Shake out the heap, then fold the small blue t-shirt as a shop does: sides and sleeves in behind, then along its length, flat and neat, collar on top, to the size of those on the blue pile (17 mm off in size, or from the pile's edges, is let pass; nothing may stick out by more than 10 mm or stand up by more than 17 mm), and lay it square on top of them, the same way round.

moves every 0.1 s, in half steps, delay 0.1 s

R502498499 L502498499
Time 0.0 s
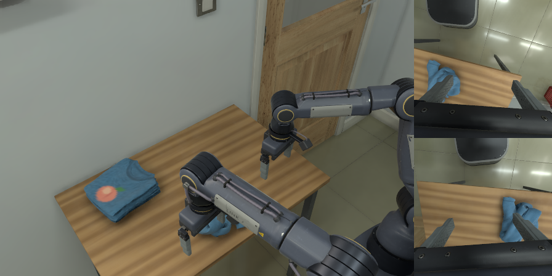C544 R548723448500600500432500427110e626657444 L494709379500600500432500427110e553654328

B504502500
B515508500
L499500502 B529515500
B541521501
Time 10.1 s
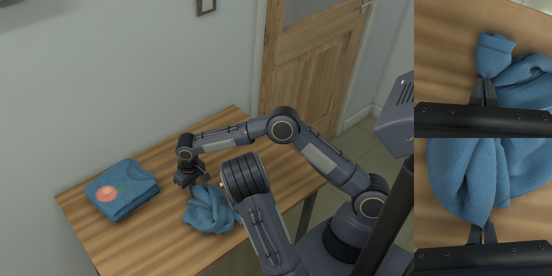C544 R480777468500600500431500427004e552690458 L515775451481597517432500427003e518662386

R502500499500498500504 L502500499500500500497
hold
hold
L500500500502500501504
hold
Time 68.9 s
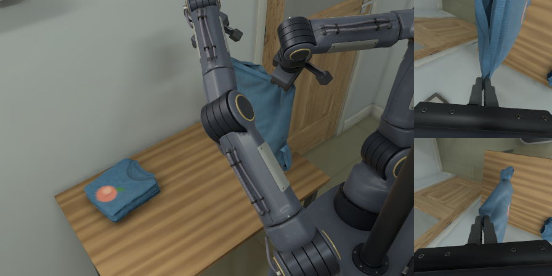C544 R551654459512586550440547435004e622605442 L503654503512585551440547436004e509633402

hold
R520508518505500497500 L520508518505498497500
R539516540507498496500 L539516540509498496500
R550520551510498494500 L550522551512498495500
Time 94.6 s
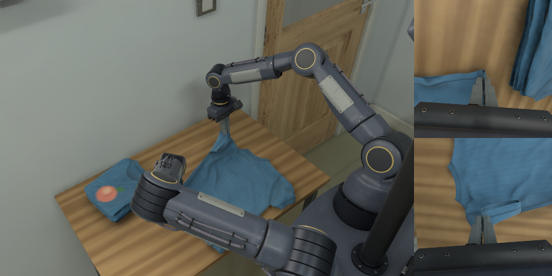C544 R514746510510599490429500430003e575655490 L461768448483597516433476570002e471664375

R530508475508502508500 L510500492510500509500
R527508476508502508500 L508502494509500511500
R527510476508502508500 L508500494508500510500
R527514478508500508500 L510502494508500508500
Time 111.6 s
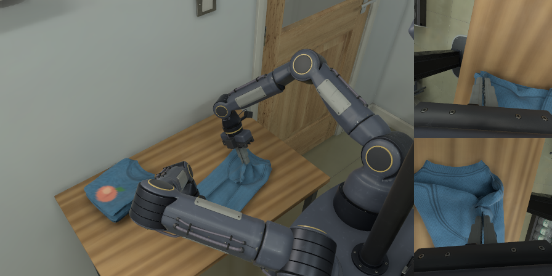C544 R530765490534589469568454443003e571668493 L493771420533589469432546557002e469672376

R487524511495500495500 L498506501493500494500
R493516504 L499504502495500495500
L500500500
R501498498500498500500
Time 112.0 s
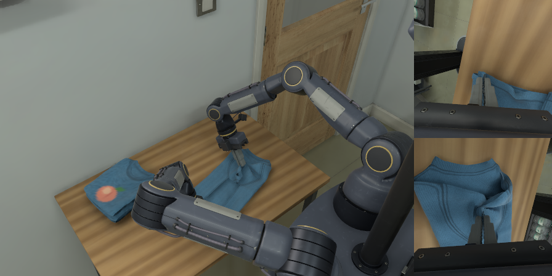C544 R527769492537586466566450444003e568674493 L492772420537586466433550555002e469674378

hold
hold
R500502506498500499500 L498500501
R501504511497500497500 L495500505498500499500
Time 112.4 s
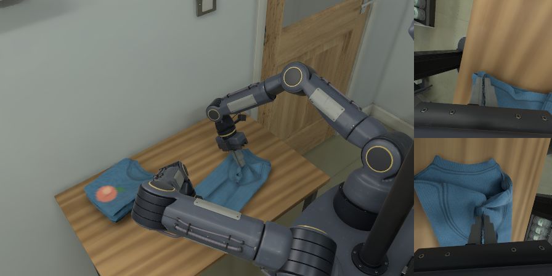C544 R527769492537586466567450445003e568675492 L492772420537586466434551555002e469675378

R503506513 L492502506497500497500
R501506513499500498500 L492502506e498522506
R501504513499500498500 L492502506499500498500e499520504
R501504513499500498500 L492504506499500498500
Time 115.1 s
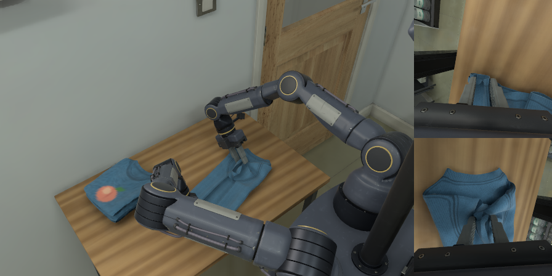C544 R528772497541584463564445447028e566682492 L488773423540584463435554553025e469679380

R486454513 L486456515
R484434514 L483434518
R484426514 L483424516
R492448508 L492450508
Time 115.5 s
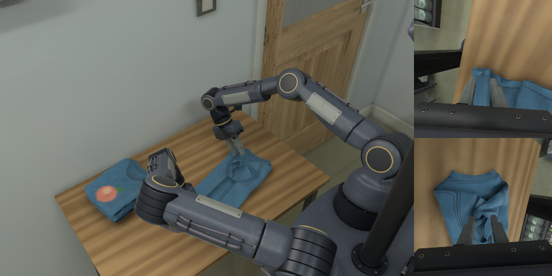C544 R524759501540584463565445447028e565677491 L484760427540584463435554553025e470672381

L498480501
hold
hold
R502498499
R504498501499500502500 L505498504500500500517
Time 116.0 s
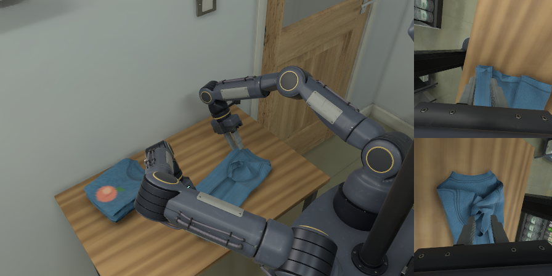C544 R524757501541584463565445447028e565676490 L484758427540584463435554553025e471671381

R513498506500502515500 L521494531508500502500
R523498513499506527500 L537490560517500507500
R531496517499508533500 L548486575522500510500e511492522
R531498515499508533500 L546486575522500510500
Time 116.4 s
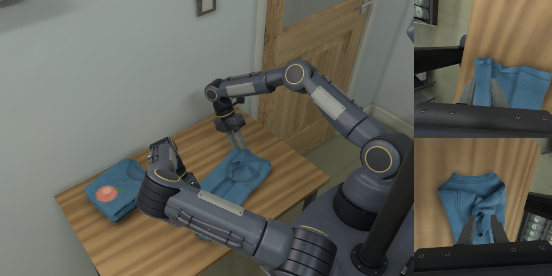C544 R527757503529588462569453445028e576668496 L489756436537588469434548557041e473669384

R529496514501506534500 L546486575523500508500
R529496516501506535500 L546486575525498509500
R527494516499506533500 L544486572523498508500
R527494514499508533500e585488521 L546486575523500508500
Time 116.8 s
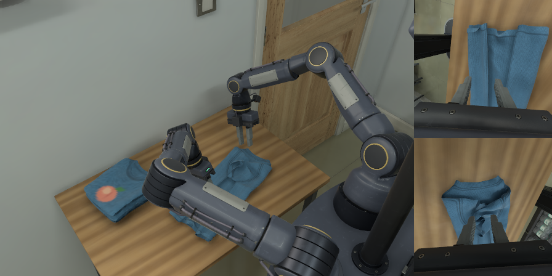C544 R533756506505592461576472442028e593661501 L498754452531594485431534564042e476667390

R524496511498508529500 L544496574523500508500
R522500510497508524500 L544506574523498506500
R517504507496508522500 L542512572522498504500e518516534
R515504506494508521500 L541512571522498504500e518520534
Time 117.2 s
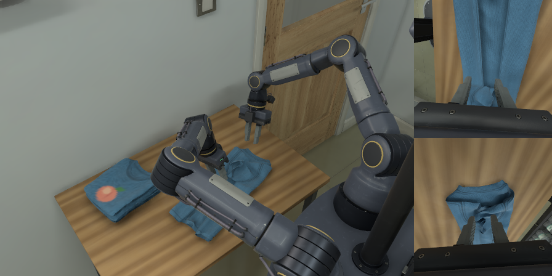C544 R537756509484591460577486438028e608660504 L508754468527596500429520567042e480667398

R517504507494508521500 L543512570521498506500e522516535
R519504507494508521500 L544512572523498506500
R517502507497506520500 L541510569524498504500
R515502506497506518500 L536510564520498503500
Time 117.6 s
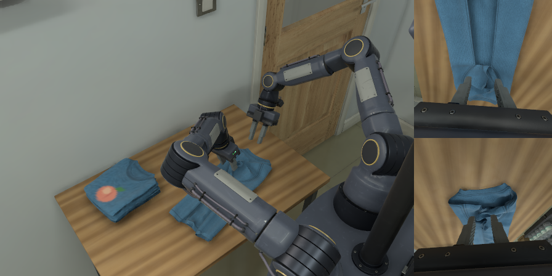C544 R541757511469585458575495434028e619663506 L517757483523596515428507569042e486670405

R510500503497504512500 L524504540513498504500
R504500499498502506500
L499498498
hold
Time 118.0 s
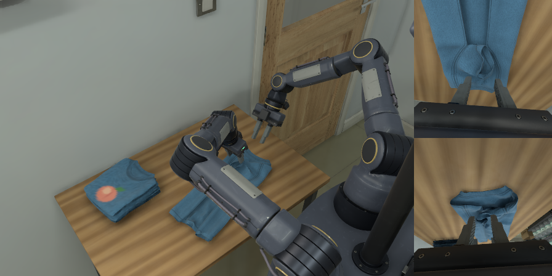C544 R542758512462582458573499432028e622665506 L521758491521595522427500568042e488671408

hold
hold
R499498496
L499498496
hold
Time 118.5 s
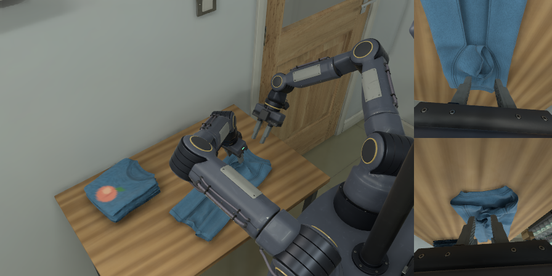C544 R542758512461582458573500432028e622665506 L521758491521595522427500568042e488671408

hold
hold
L504510501
L507520506
L508526508
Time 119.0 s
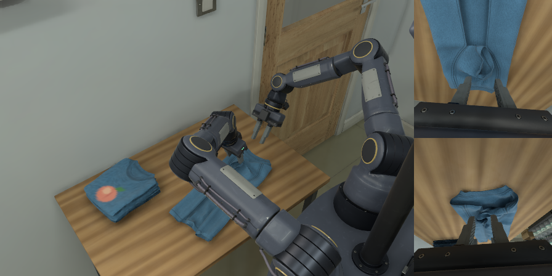C544 R542758512462582458573500432028e622665506 L521759491521595522427500568042e489672409

L506524508
L506524508
L507522506
L505520504
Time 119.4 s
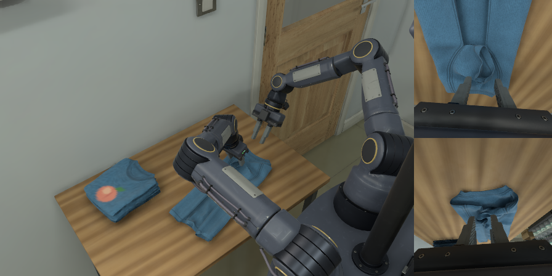C544 R542758512462582458573500432028e622665506 L523765493521595522427500568042e491676412

L504518501
L502516499
L502514499
L500514500
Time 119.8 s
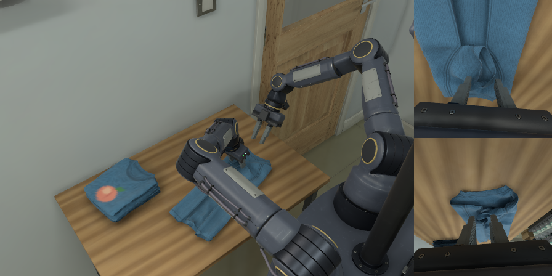C544 R542758512462582458573500432028e622665506 L523769494521595522427500568042e491678413

L502514501
L502510499
hold
hold
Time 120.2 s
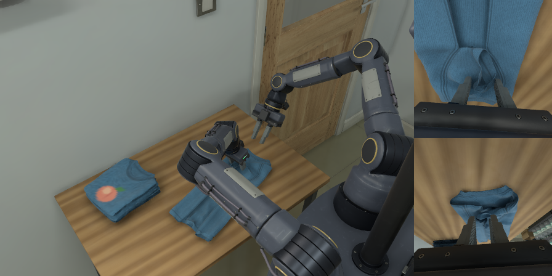C544 R542758512462582458573500432028e622665506 L524772494521595522427500568042e492680414

hold
L499498498500500500497
L499498498500500500496
hold
hold
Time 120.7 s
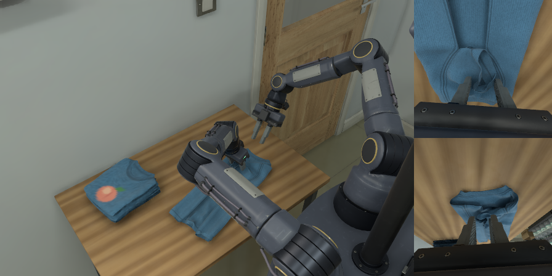C544 R542758512462582458573500432028e622665506 L523772494521595522427500568040e492680414

hold
L501498498500500500497
hold
L501498498500500500497
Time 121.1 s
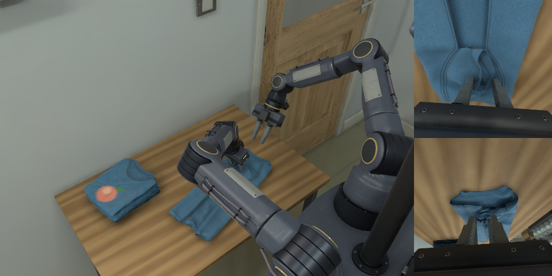C544 R542758512462582458573500432028e622665506 L523772494521595522427500568035e492680414

hold
L501498496500500500497
hold
L501498498502500501497
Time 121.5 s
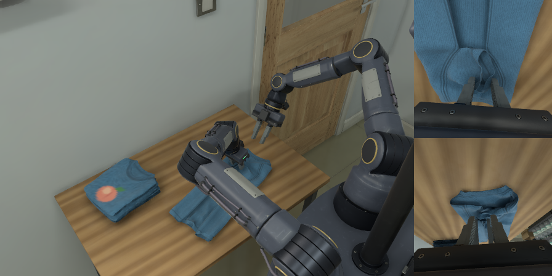C544 R542758512462582458573500432028e622665506 L524772494521595522427500568029e492680414

hold
L499498498500500500497
hold
L501498496500500500497
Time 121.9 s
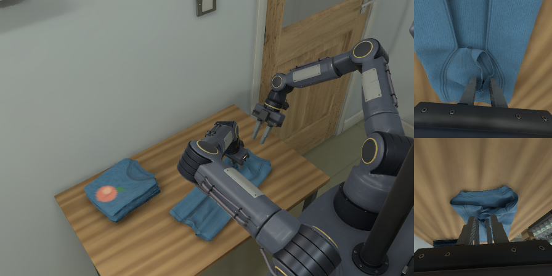C544 R542758512462582458573500432028e622665506 L523772494521595522427500568023e492680414

hold
L501498498500500500497
hold
L501498498501500498497
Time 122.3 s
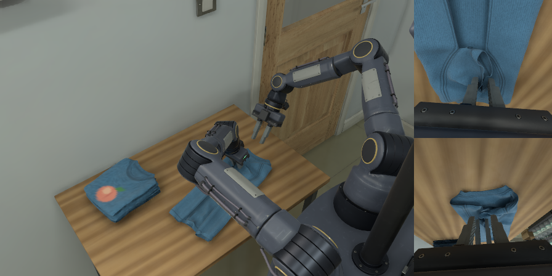C544 R542758512462582458573500432028e622665506 L523772494521595522427500568017e492680414

hold
L501498498500500500497
hold
L501498498500500500497
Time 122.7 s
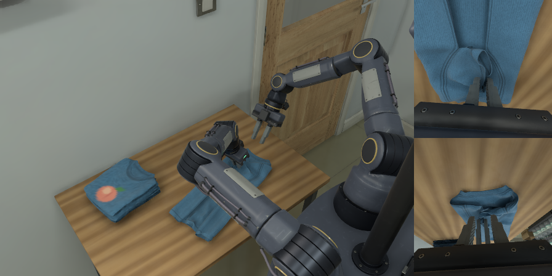C544 R542758512462582458573500432028e622665506 L524772494522595522427501568011e492680414

hold
L499498496502500501497
hold
hold
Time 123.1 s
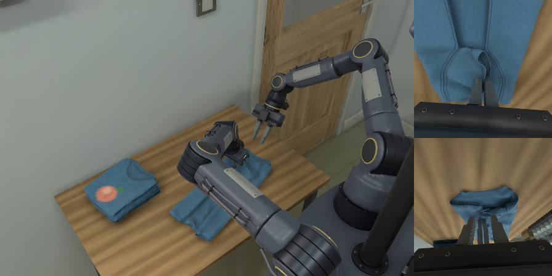C544 R542758512462582458573500432028e622665506 L523772494521595523427500568004e492680414

hold
hold
L501498498500500500508
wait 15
L501498498500500500504
hold
hold
hold
hold
hold
hold
L503488497
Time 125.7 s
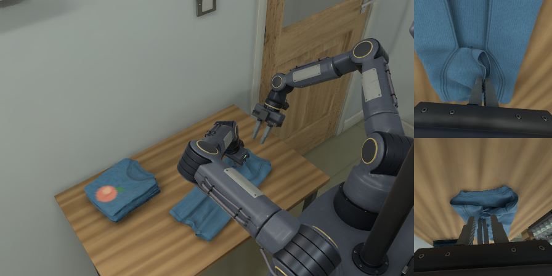C544 R542758512462582458573500432028e622665506 L524771494521595522427500568004e492680414

L505478495
L508472494e495490495
L508474494
L505474495
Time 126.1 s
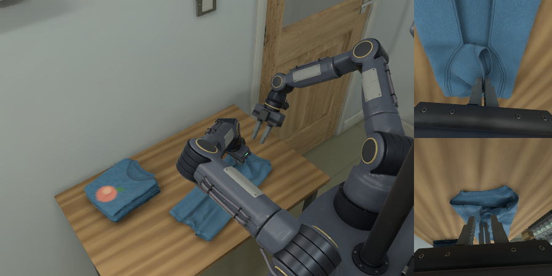C544 R542758512462582458573500432028e622665506 L525767494521595523427500568004e491678413

L508472494
L513472491
L518472486
L521472485
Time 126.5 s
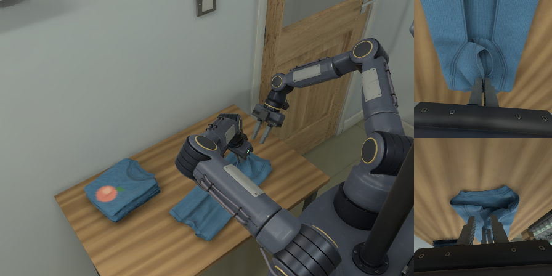C544 R542758512462582458573500432028e622665506 L527761492521595522427500568004e491672412

L521472483
L521472485
L521474483
L524478482
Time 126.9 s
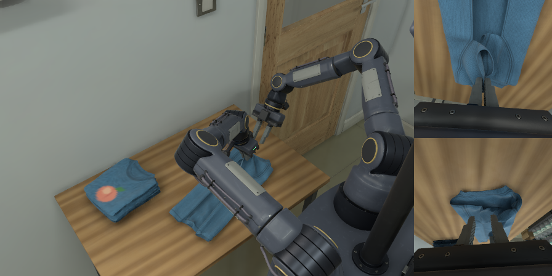C544 R542758512462582458573500432028e622665506 L531757490521595523427500568004e492668411

L527482478
L527486478
L527486476
L527486476
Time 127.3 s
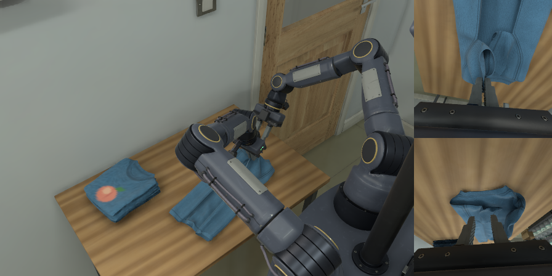C544 R542758512462582458573500432028e622665506 L537753485521595523427500568004e493662410

L525488478
L514492485
L506496493
hold
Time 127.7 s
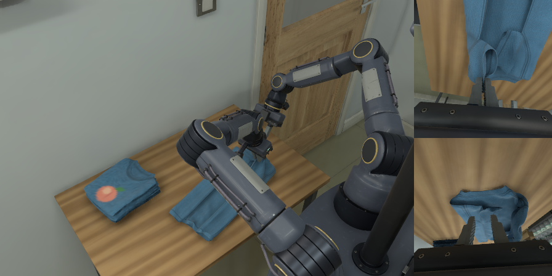C544 R542758512462582458573500432028e622665506 L541751483521595522427500568004e494659409

hold
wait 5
R481508493501500498494 L502494494
R462518487 L502492492
R452524485502500499500 L502490492
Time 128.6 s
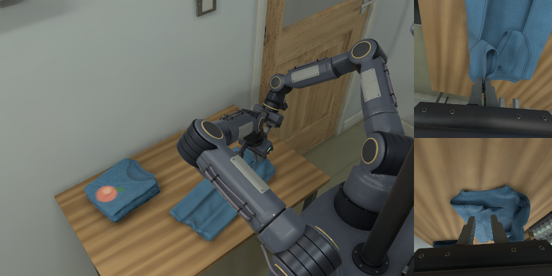C544 R540759511462582458573499432028e621665506 L541751482521595522427500568004e494659409

R454524485502500499494 L502488494
R454524485502500499500 L502488494
R456524486503500497494 L502490492
R465522484 L504492493
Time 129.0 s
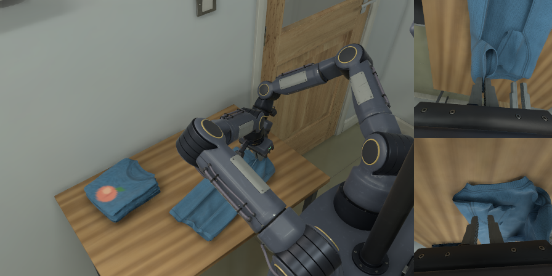C544 R529765508464584459573499432011e610671507 L541749481521595522427500568004e494657408

R474520482502500501497 L504492493e495504496
R482522483 L504492493
R482522483 L502492492
R481522480 L502490494
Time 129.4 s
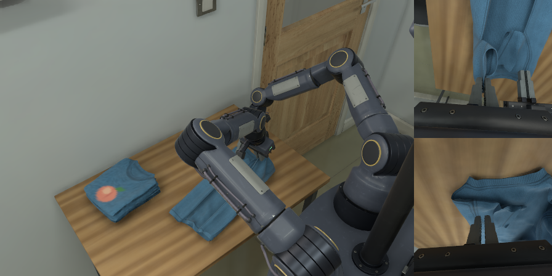C544 R524770506464584460573499432006e606673507 L542748480521595522427500568004e493657407

R482520481 L502492494
R495512482
R509504484
R517500484
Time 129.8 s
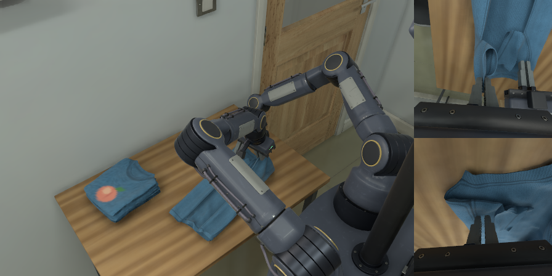C544 R522773502464584460573499432006e603676507 L542747480521595522427500568004e493656407

R514500485 L501498496
R514500485
R515500483
R517498484
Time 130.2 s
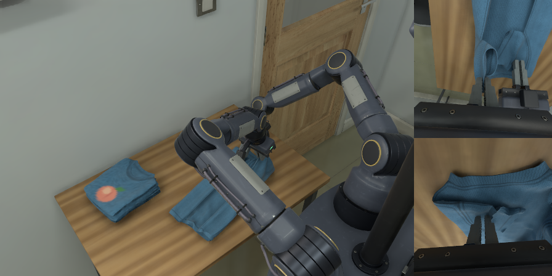C544 R526774499463584460573499432006e606674508 L542746480521595522427500568004e493656407

R517498484
R516498486
R516500486
R517500484
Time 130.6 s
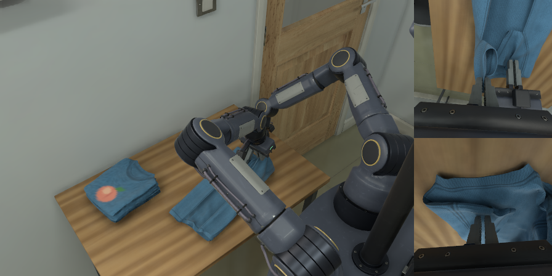C544 R529774497463584460573499432006e608673508 L542746480521595522427500568004e493656407

R514498485
R515498483
R516496488
R515486500
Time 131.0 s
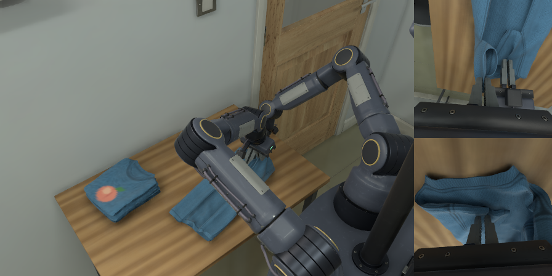C544 R532774494463584460573499432006e611671507 L542747480521595522427500568004e493656407

R511474511 L501498498
R509468519
R511466520
R511466520
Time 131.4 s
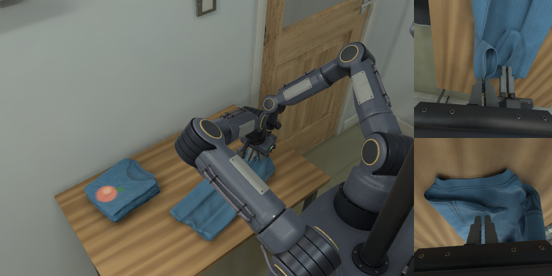C544 R534769497463584460573499432006e613668507 L542746480521595522427500568004e493656407

R509468519
R505480512
hold
hold
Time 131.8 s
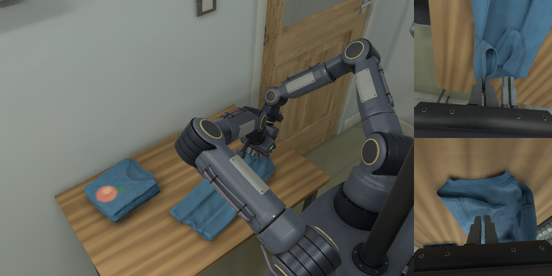C544 R536764500463584460573499432006e616665506 L542746480521595522427500568004e493656407

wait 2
R511490507502500499500 L492502506499502498500
R520482518503500497500 L484506514497502495500
R524480525503500497500 L481510518496502493500
R524480525503500497500 L483510518498502493500
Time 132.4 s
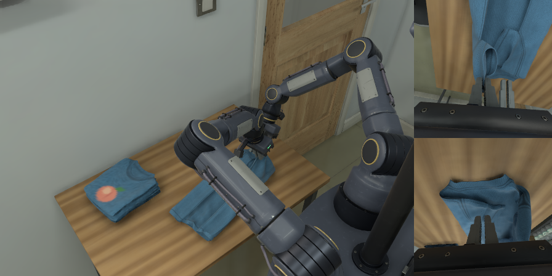C544 R539762503465585461573499432006e618663505 L540748482524595521428503569004e491660408

R525478523505500497500 L483508518498502493500
R523478521505500497500 L481508518498502493500
R519482515503500497500 L483512516498502493500
R515488514503500497500 L486518515497502495500
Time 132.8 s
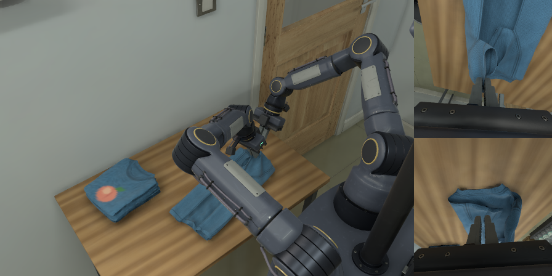C544 R544758508466587463573500432006e621659504 L536750486529594518429509570004e490667409

R513490512 L488520513497502495500
R514490510503500497500 L489518511498502493500
R512488509 L489518511498502493500
R509488511503500497500 L489518511498504493500
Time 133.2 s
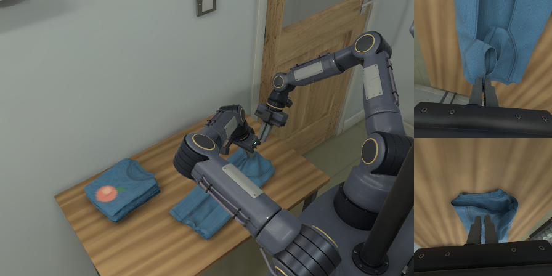C544 R547756511468588465573499432006e622657503 L534754490534593515431514571004e490674411

R511490511 L490518514498504493500
R512490509502500499500 L490518514498502493500
R509494505502500499500 L491520512497502495500
L492522508497502495500
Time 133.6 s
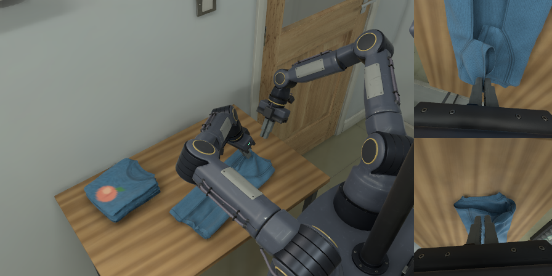C544 R549754514469589466573499432006e623655503 L531758493538591512433518572004e492680414

L494522507497502495500
L494522507499502496500
L496520507499502496500
L494522507497502495500
